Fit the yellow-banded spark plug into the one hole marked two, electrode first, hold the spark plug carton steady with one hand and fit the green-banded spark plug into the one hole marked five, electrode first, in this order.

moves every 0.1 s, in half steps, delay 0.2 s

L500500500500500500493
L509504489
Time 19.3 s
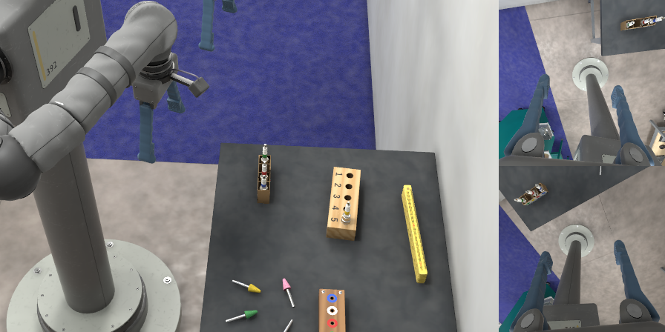C549 R456782516500600500465500406124e406731450 L482785598500600500465500406124e494743677

L523510468498498498481
L544518440499496494500
L563526414499496492467
L579532394497494490500
L589538380497494488460
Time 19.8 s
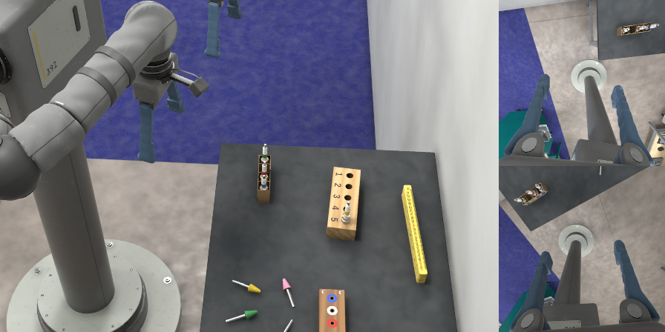C549 R456782516500600500465500406124e406731450 L486786592501600499466500406124e496743674

L595540373495494487460
L598540369495494485460
L598542367495494485481e524520386
L598542367495492485485
L598544367493492485500
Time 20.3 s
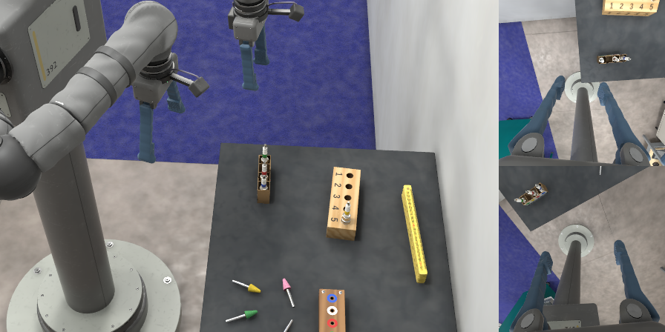C549 R456782516500600500465500406124e406731450 L506795565509600498471501404065e504744649

L598544367493492485491
L598544369493494485500
L598546369495494485495e491530372
L598548369496494483500
L598552369496494483500
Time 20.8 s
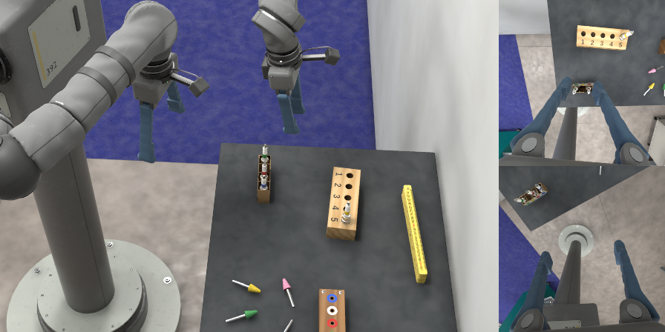C549 R456782516500600500465500406124e406731450 L525804539517598497476501403039e504748624

L593554375493494485500
L589554380493494485500
L577548399495494487500
L560538420495496487500
L540526448
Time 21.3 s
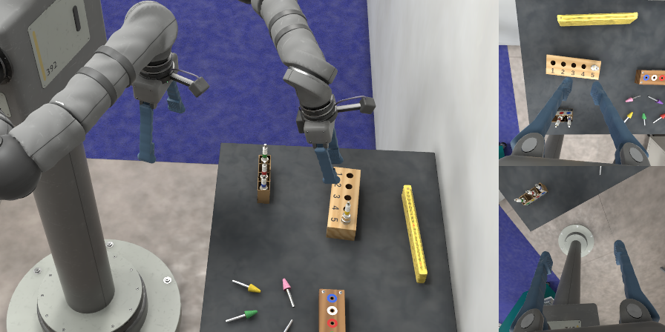C549 R456782516500600500465500406124e406731450 L542813516524597496480501402039e499753600

L523514470
hold
hold
hold
hold
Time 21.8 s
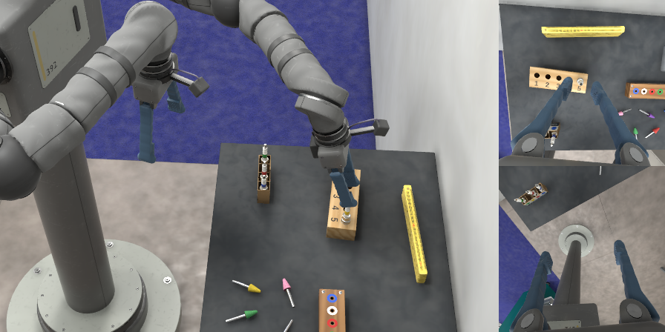C549 R456782516500600500465500406124e406731450 L549817507529596494481500402039e491757585

L500518502
L500536502
L502554502
L502564500
L500568500
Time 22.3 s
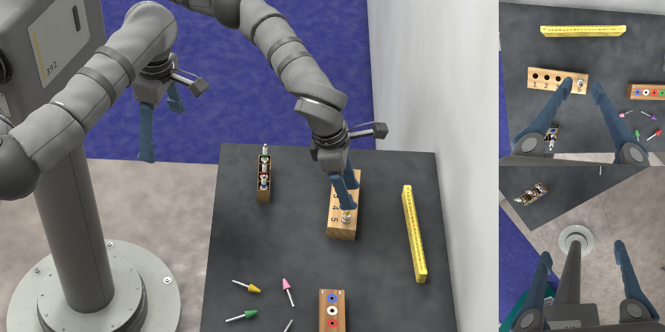C549 R456782516500600500465500406124e406731450 L549821508529596494481500402039e491758585

L500568500
L500562500
L500552500
L500534500
L500518500
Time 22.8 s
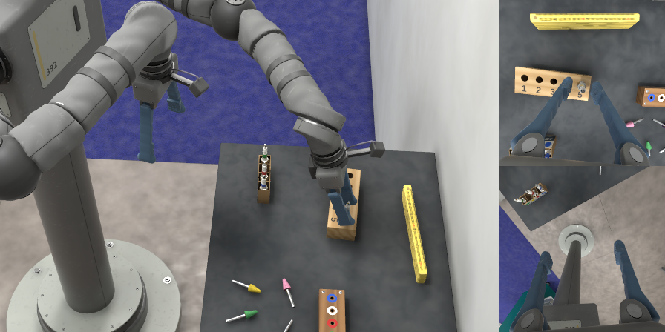C549 R456782516500600500465500406124e406731450 L549835508529596494481500402039e490766585

hold
hold
hold
L500500500500500500462
hold
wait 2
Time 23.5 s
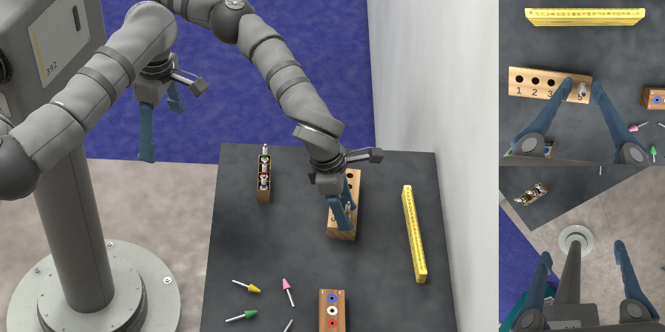C549 R456782516500600500465500406124e406731450 L549837508529596494481500402039e490768584

hold
hold
L500496500
L500480500e500496500
L500460502
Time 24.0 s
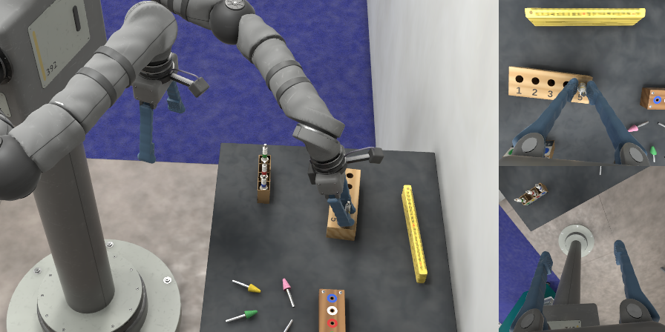C549 R456782516500600500465500406124e406731450 L549837508529596494481500402016e490768584

L502442516
L504434535
L511448567
L515470594
L517492610
